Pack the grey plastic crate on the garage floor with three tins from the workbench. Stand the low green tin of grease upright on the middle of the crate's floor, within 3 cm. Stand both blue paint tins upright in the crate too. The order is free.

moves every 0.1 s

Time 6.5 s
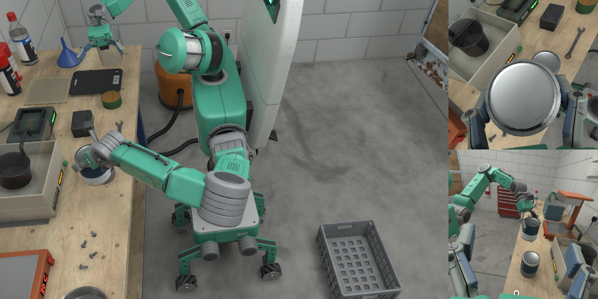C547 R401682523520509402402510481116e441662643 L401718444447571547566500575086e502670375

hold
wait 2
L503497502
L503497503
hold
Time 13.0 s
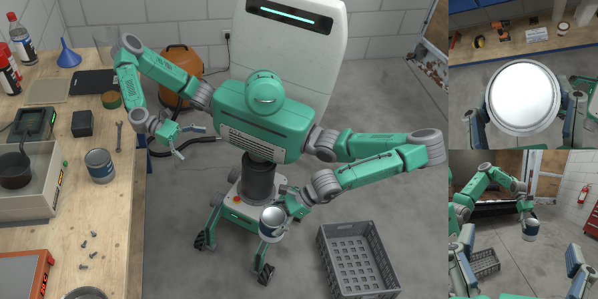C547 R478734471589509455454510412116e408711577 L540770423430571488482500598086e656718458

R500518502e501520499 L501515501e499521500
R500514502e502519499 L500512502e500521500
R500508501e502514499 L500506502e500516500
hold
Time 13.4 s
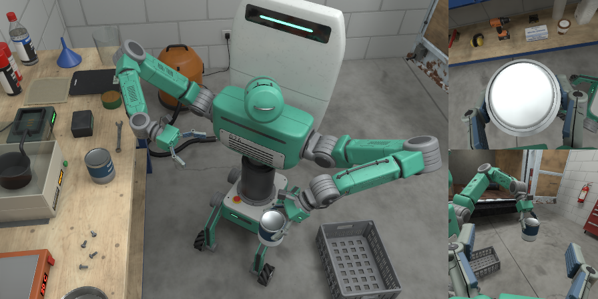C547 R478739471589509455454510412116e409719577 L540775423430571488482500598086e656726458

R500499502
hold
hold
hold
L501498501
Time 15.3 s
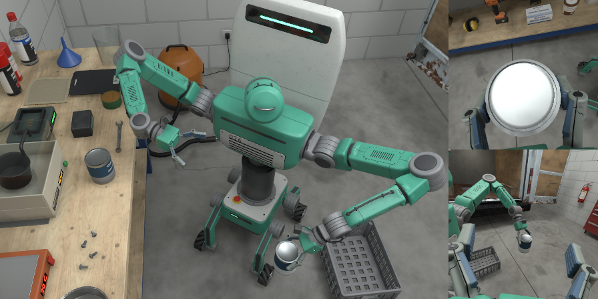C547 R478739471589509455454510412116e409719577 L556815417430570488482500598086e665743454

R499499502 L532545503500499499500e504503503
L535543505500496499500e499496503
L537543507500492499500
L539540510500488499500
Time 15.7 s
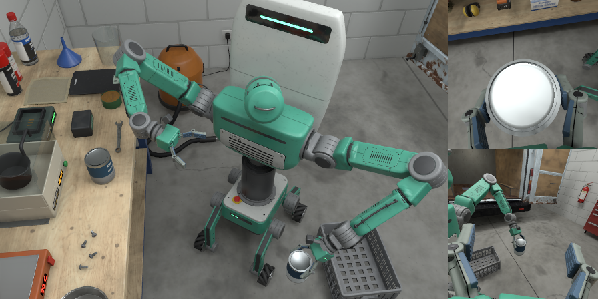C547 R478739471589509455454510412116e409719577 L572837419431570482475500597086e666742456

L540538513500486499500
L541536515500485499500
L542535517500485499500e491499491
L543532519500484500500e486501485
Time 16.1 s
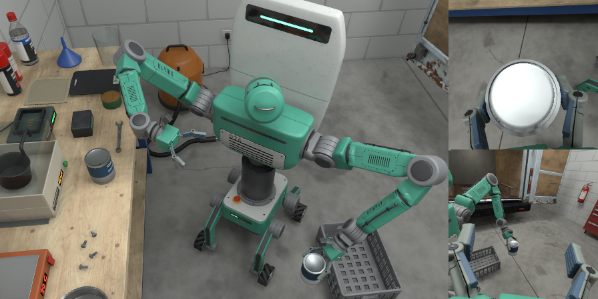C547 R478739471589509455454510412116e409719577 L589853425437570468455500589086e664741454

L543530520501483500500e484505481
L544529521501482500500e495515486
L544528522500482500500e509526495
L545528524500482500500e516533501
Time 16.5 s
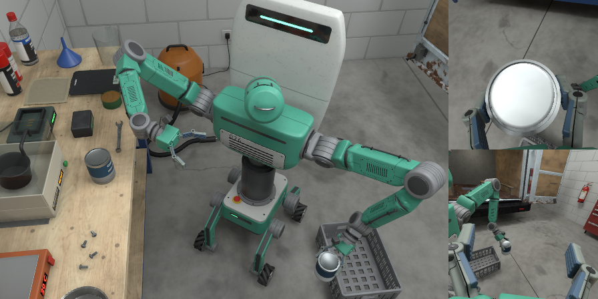C547 R478739471589509455454510412116e409719577 L607866434446570453434500575086e663747449

L544528524500481500500
L544527524500481500500
L544527525500480499500
L544528526500480500500
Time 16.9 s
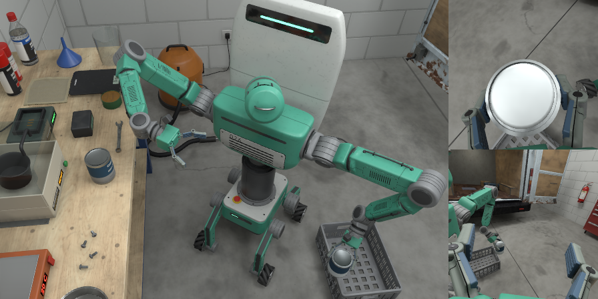C547 R478739471589509455454510412116e409719577 L623877442459570442418500557086e671761452

L544528525500480500500
L543529524500480500500
L542530524501480500500
L542533524501480500500
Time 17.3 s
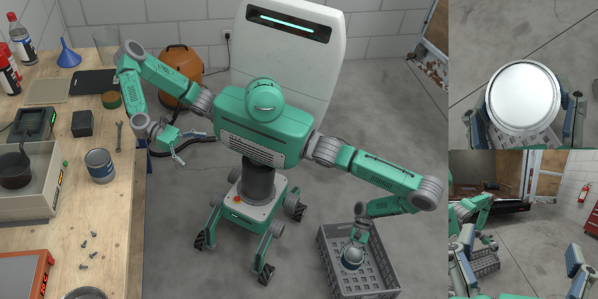C547 R478739471589509455454510412116e409719577 L643892454479571432404499529086e678777458

L541534522500481500500
L539537521500481499500
L536539519500481500500
L533542516500481500500
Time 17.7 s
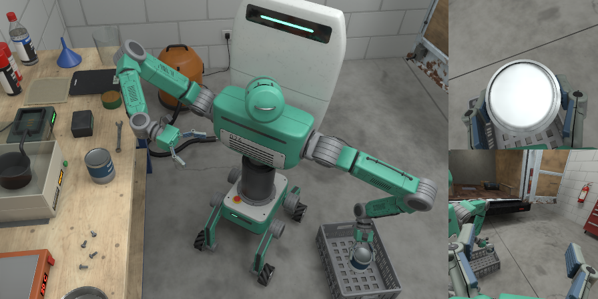C547 R478739471589509455454510412116e409719577 L657906461495570429400499506086e683793469

L530545514500481500500
L526548511501482500500e499543526
L521551507501482500500e496544527
L515553502500483500500e493546532
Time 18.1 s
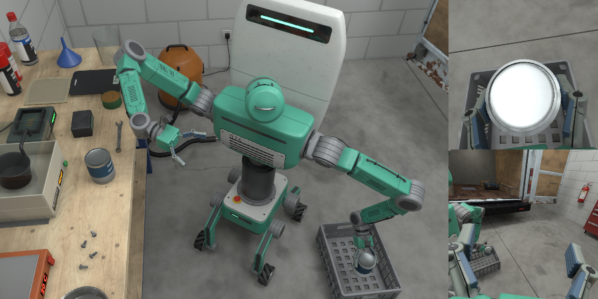C547 R478739471589509455454510412116e409719577 L669930466516570431403499477086e683811480

L512554500500484500500e490547537
L508554497500485500500e485547541
L505554496501485500500e479548541
L503551496501487500500e473548533
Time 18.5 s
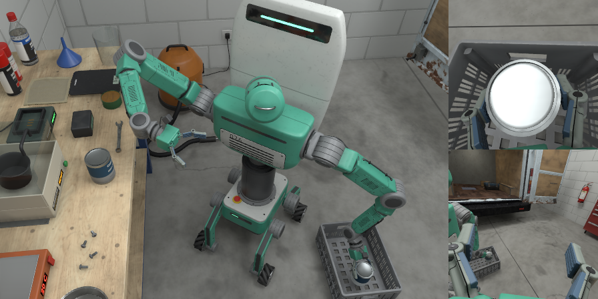C547 R478739471589509455454509412116e409719577 L672954465530570436410500457086e677831497

L501548495500490501500e467546520
L500541495
L498533496
L499523498
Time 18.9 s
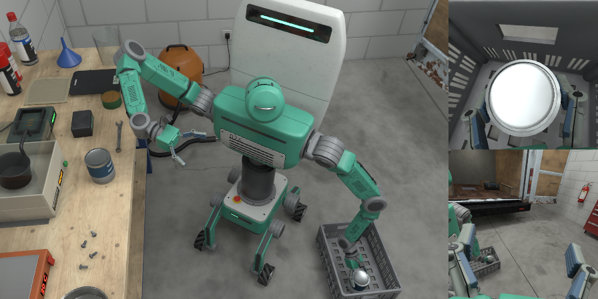C547 R478739471589509455454510412116e409719577 L672970464534570437412499452086e663847503

L499515499
L500506499
hold
hold
hold
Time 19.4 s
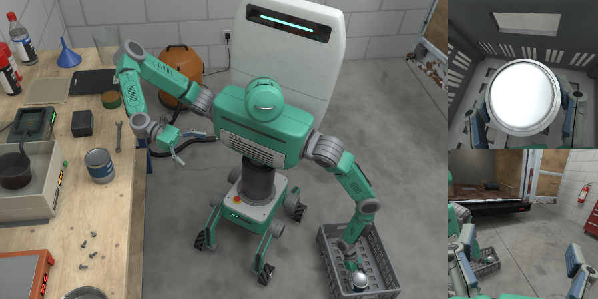C547 R478739471589509455454510412116e409719577 L672974463534570438412500452086e658852503

L500499499500500501515
hold
hold
hold
L500499501500500500500
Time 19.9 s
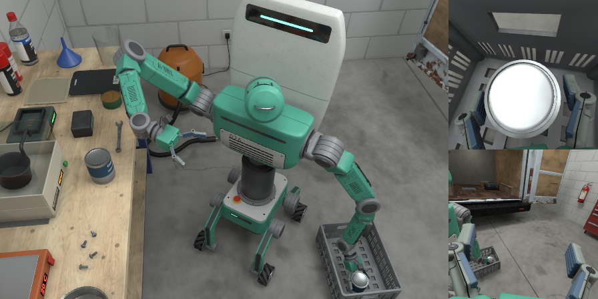C547 R478739471589509455454510412116e409719577 L672974463534570438412499452102e658852503

hold
L500490501500502500500
L501474500501504500500
L501457499501507501500
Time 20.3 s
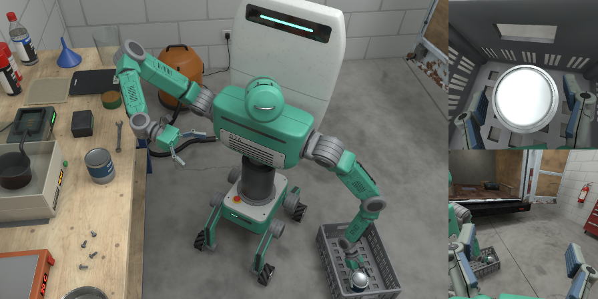C547 R478739471589509455454510412116e409719577 L672968463532571437411500455102e663848503

L499446498501510501500e546450491
L494441494501513501514e542446485
L487440489501514501500
L480443484501514501500
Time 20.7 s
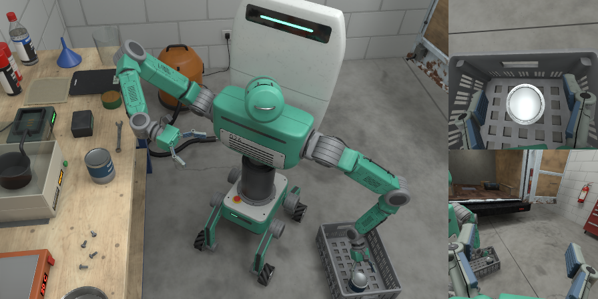C547 R478739471589509455454510412116e409719577 L669945460520573434404499471106e680827497

L473447481501514500500
L469451478502515500500
L466453477502516501500
L464454477502516501500
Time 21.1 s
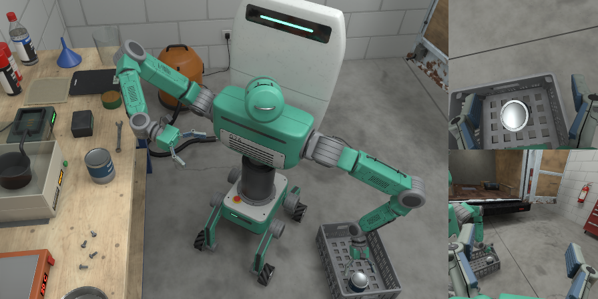C547 R478739471589509455454510412116e409719577 L656926452506575434400499491116e685809482

L462455477501516500500
L461456476501516500500
L461457477502516500500
L461457477502517500500
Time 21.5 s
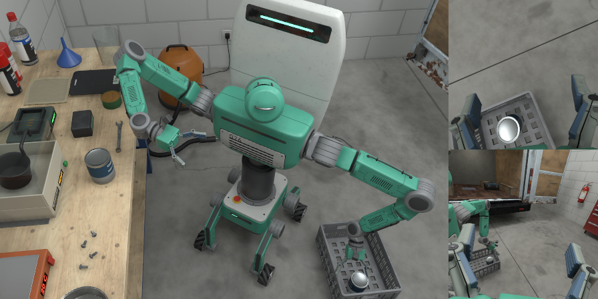C547 R478739471589509455454510412116e409719577 L641909442491577437401500513116e682793467

L461457478502517500500
L461457479502517500500
L460457479502517500500e480455472
L460457479502518499500e478454476
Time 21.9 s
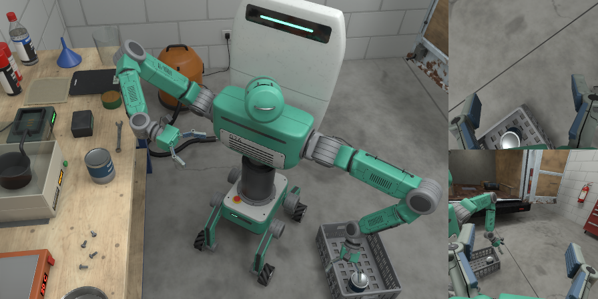C547 R478739471589509455454510412116e409719577 L625892433477579443407499537116e675775454

L460457480502517499500
L460457481502517499500
L460457482502517499500
L460457483502517499500
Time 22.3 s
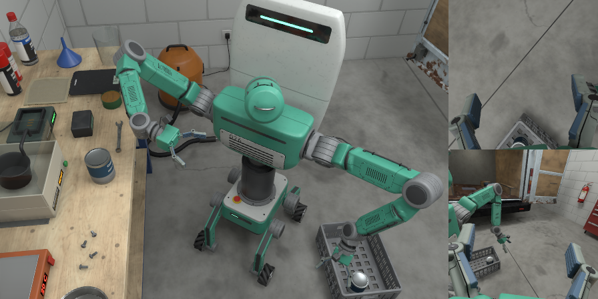C547 R478739471589509455454510412116e409719577 L611877426467581451417500556116e663756445

L460456482502517499500
L460456483501517499500
L460456484501516499500
L460456485501516499500
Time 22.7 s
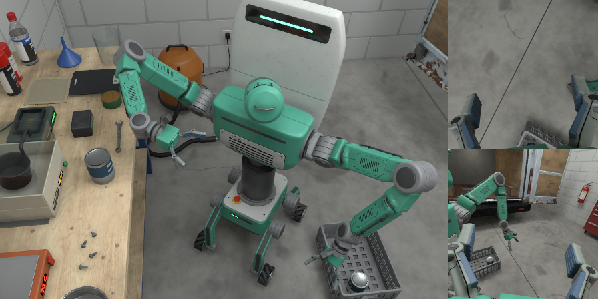C547 R478739471589509455454510412116e409719577 L592857417458583464434500575116e650737444

L460455485501516498500
L461455486501515498500
L461455486501515498500
L461454487501515499500
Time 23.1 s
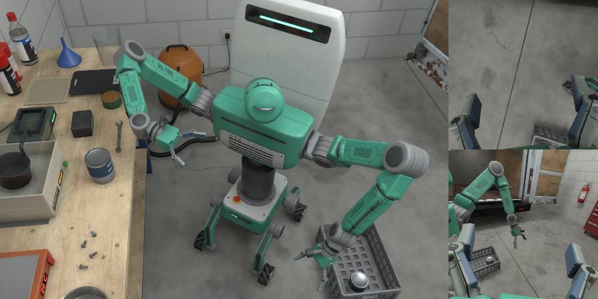C547 R478739471589509455454510412116e409719577 L576840411454585475452500588116e639722448

L461454488501514499500
L461454489501513499500
L461454490501513499500e490489505
L461454491500512499500e491493503
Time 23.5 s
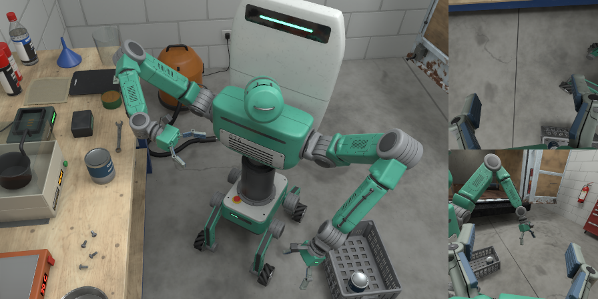C547 R478739471589509455454510412116e409719577 L560821406452586485469499595116e633715453

L462453491500511499500
L462453493500509499500
L461452493
L461453495
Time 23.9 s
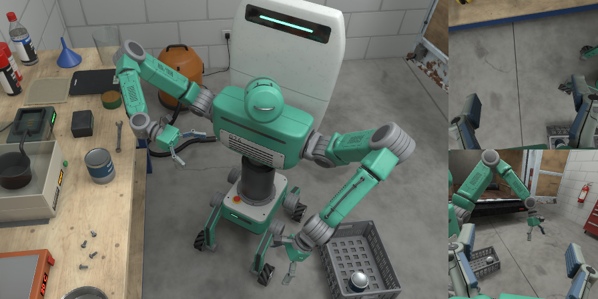C547 R478739471589509455454510412116e409719577 L545802402452587490479500598116e627710455

L462452495e477489505
L463451497e478490505
L464452498e476491505
L463451499e473491506
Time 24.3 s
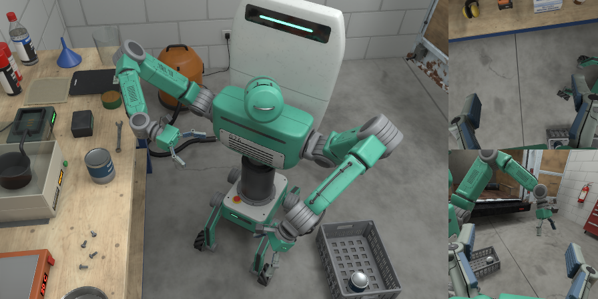C547 R478739471589509455454509412116e409719577 L529783401452587490479500598116e617705458

L463451500e472492506
L463450501e471493506
L464451502e471495505
L465450503
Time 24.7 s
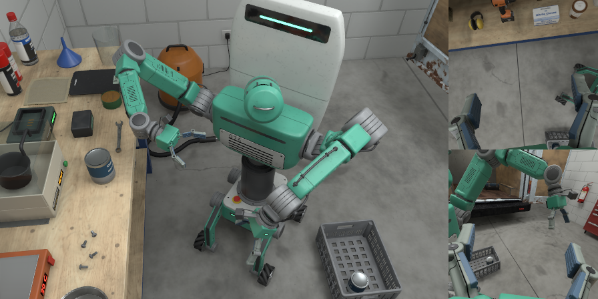C547 R478739471589509455454510412116e409719577 L516766401452587490479500598116e605702461

L466450504
L466450505
L466452505
L471457505
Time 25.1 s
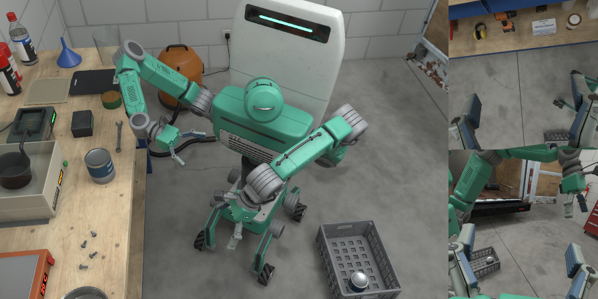C547 R478739471589509455454510412116e409719577 L500743402452587490479500598116e592701464

L477465505
L486476503
L494488501
L500497500
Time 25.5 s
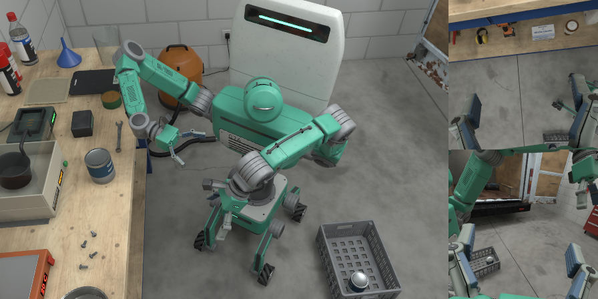C547 R477739472589509455454510412116e409719577 L494736403452587490479500598116e584702465

hold
hold
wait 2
L503499499
L504499498
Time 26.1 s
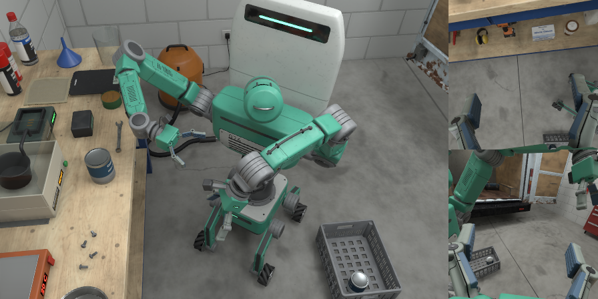C547 R478739472589509455454510412116e409719577 L495736403452587490479500598116e584702464

hold
hold
hold
B500499499
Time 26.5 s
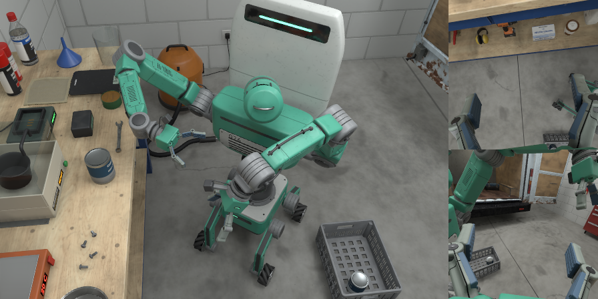C547 R478739472589509455454510412116e409719577 L495736403452587490479500598116e585702464

B499497493
B496492484
B494487472
B491482462
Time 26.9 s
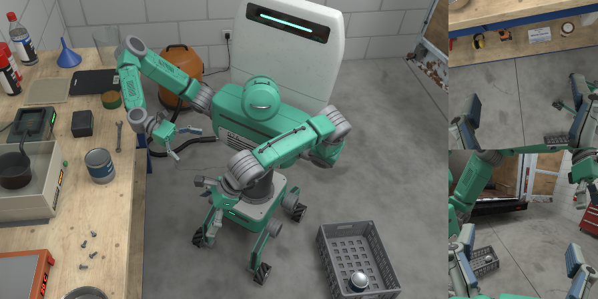C547 R472739478586509450449509414116e409719585 L486736408451587493484499599116e579702465

B489477451
B487473442
B485470434
B483467428
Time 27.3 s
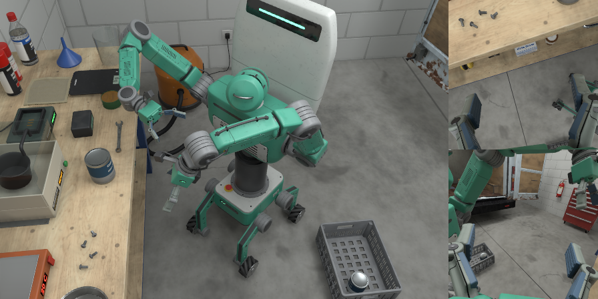C547 R453739502576509436435510424116e409719616 L455736431451587501501500600116e559702470

B482465423
B481463419
B480462416
B480462414
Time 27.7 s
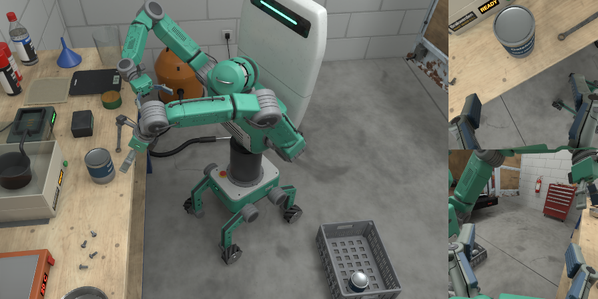C547 R436739538559509420420510441116e420719658 L422736469452587512524500597116e532702483

B480462415
B480463417
B481464421
B483466426
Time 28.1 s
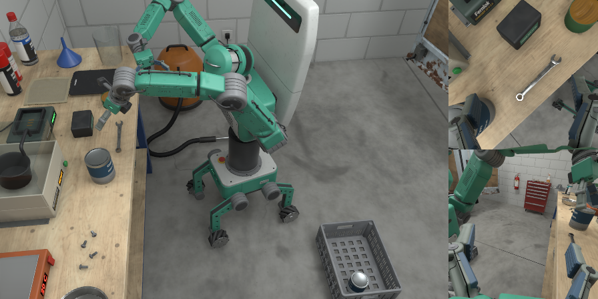C547 R428739579539508408408509461116e440719699 L398736514457587523546500589116e508702502

B485469433
B486473440
B488477448
B491481458
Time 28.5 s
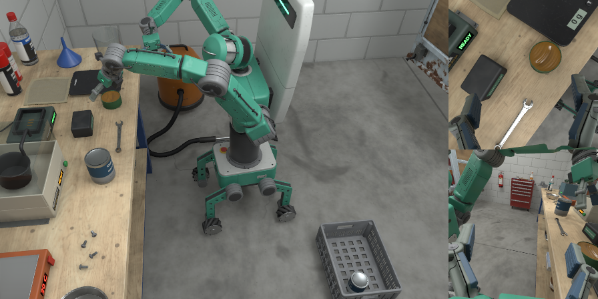C547 R428739604525509404403509476116e461719725 L389736545460587529559500581116e494702519

B494486469
B496491480
B498496490
hold
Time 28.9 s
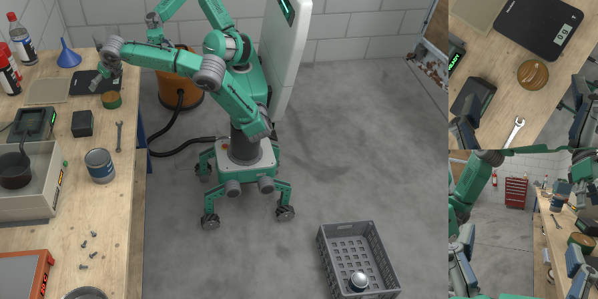C547 R429739615519509402402509482116e470718734 L386736559462587531564500577116e489702526

hold
hold
hold
hold
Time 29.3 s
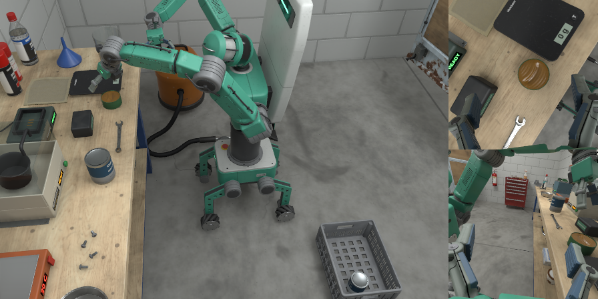C547 R429739615519509402402510482116e470719734 L386736558462587532564500577116e489702526

L502509509500501500500
L502521517500502500500
L500537519
L498547515499502500500
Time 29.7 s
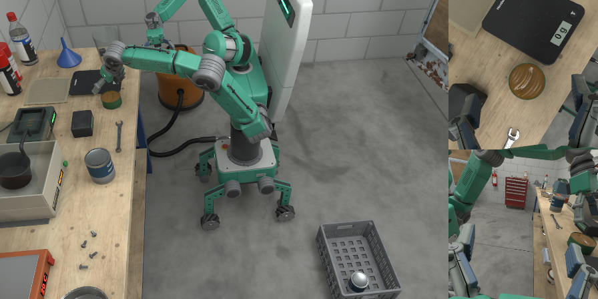C547 R429739615519509402402509482116e470719734 L386747565463587532565500576116e489702528

L496549510
L495543507
L496532505e488508497
L497523503e490507497
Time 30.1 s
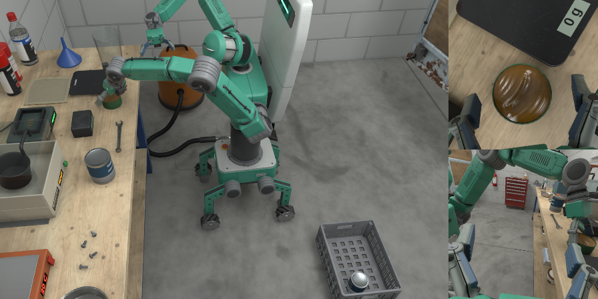C547 R429739615519509402402510482116e470719734 L384763568464588532566500575116e485704528

L499510501
hold
hold
L501498499501500500460
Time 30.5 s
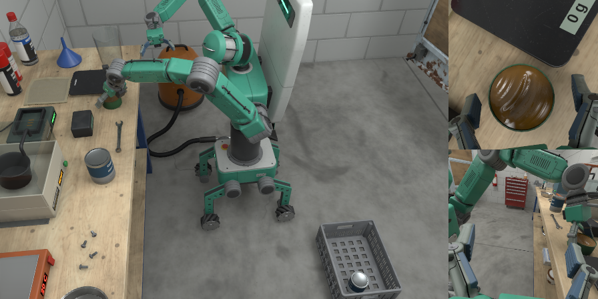C547 R429739615519509402402509482116e470719734 L383766568463587532566500575116e484705528

L501499499501500500460
L501499499500500500460
L502498499500500500460
L501498499500500501460
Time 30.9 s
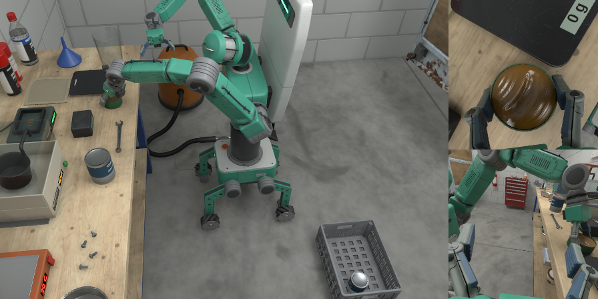C547 R429739615519509402402510482116e470719734 L383766568464587532566500575080e484705528

L501499499500500501490
L501499499500500500490
L501499499500500500490
hold
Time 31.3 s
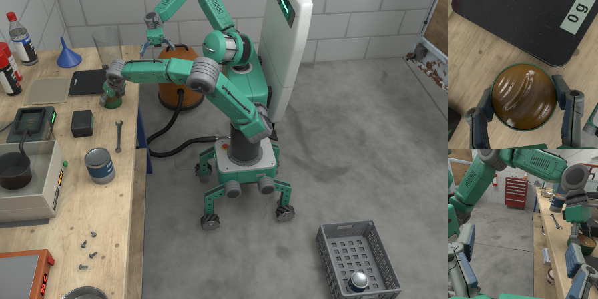C547 R429739615519509402402510482116e470719734 L383766568463587532566500575080e484705527

hold
L501496499
L503484499
L506471499
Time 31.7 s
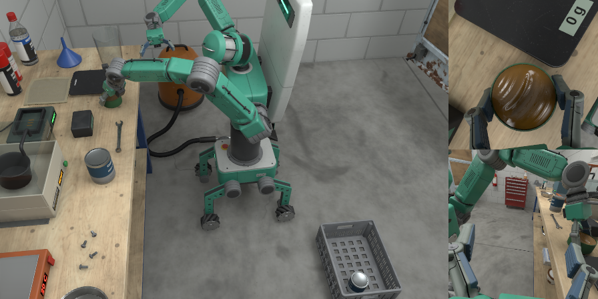C547 R429739615519509402402510482116e470719734 L383762568463587532566500575079e484704528

R502498499 L512466500
L517471499
L513482498
L506491498
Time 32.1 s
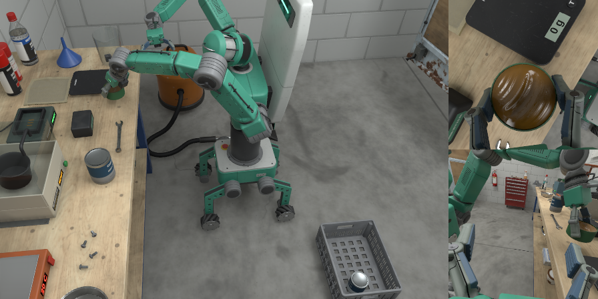C547 R429739615519509402402509482116e470719734 L388753568463587532566501575079e490701528

hold
hold
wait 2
L502498500
hold
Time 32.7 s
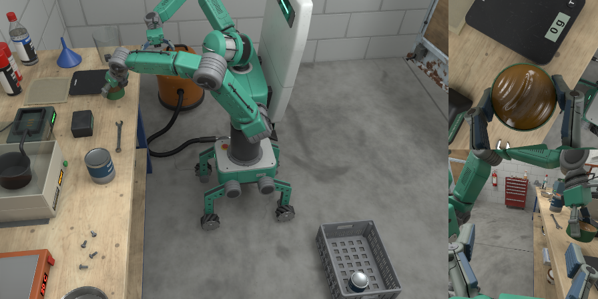C547 R429739615519509402402510482116e470719734 L388753568463587532566500575079e490701528

hold
hold
hold
B494503507
B484507518
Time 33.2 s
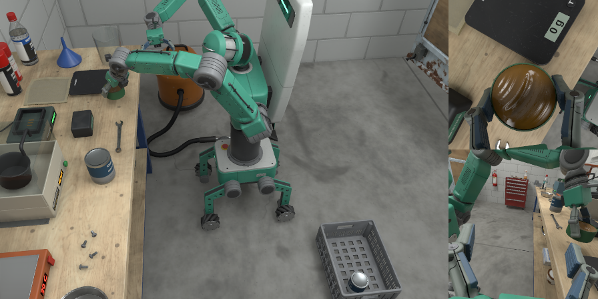C547 R429739614519509402402510481116e470719733 L388753568463587532566500575079e491701528

B471512532
B461516545
B451519556
B443521565
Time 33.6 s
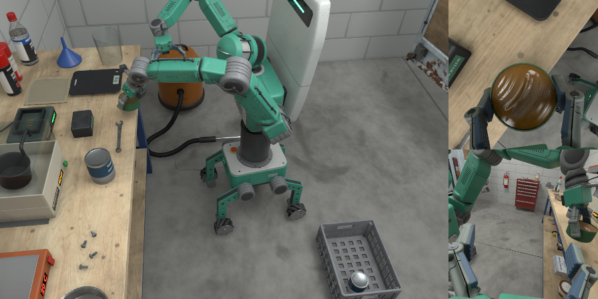C547 R445739599531509405405510470116e471718721 L410753547459587528556500583079e517701520

L502497500 B438522571
B436522574
B436522573
B438522570
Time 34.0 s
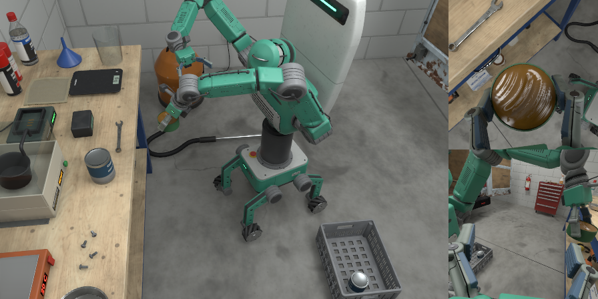C547 R477739577550509414413510451116e477719703 L453753520454587519539500592079e563701515

B443521565
B451518557
B460515547
B471511535
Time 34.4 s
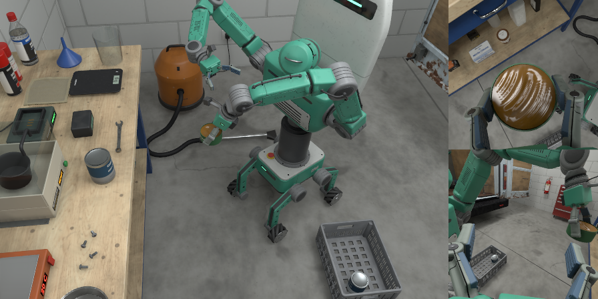C547 R506739564563509423422509438116e485719689 L492753504452587511523500597079e600701518

B483507520
hold
hold
hold
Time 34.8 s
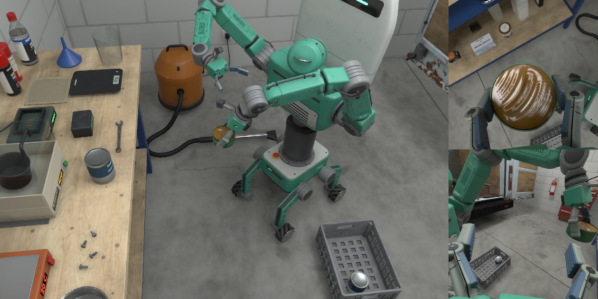C547 R512739563566509425425509435116e486719687 L500753502451587509519500598079e608701520

hold
hold
hold
hold
